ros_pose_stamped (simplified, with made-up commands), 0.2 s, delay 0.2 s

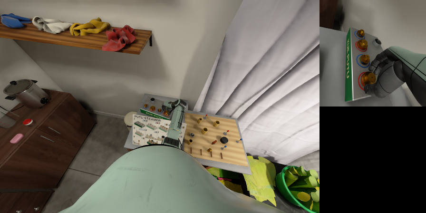R 688 -97 893, 1 -1 -100, 87 50 0, 41, tips 20 26 149, 31 86 150, 8 86 150, -13 48 79. Base. Camera 104 30 1767, 60 -6 -80, -7 -100 2
pose: {position: {x: 0.6885, y: -0.0971, z: 0.8930}, orientation: {x: 0.502, y: 0.865, z: -0.002, w: 0.005}}
gripper: {position: 0.0410}
thumb: {thumb_x: 0.0197, thumb_y: 0.0259, thumb_z: 0.1489}
index: {index_x: 0.0309, index_y: 0.0859, index_z: 0.1500}
middle: {middle_x: 0.0080, middle_y: 0.0861, middle_z: 0.1498}
ring: {ring_x: -0.0134, ring_y: 0.0482, ring_z: 0.0794}
base: {forward: 0.0000, left: 0.0000, turn_left: 0.000}

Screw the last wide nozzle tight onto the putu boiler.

pose: {position: {x: 0.6885, y: -0.0975, z: 0.8930}, orientation: {x: 0.306, y: 0.952, z: 0.002, w: 0.000}}
gripper: {position: 0.0412}
thumb: {thumb_x: 0.0198, thumb_y: 0.0258, thumb_z: 0.1491}
index: {index_x: 0.0309, index_y: 0.0866, index_z: 0.1500}
ring: {ring_x: -0.0134, ring_y: 0.0484, ring_z: 0.0792}
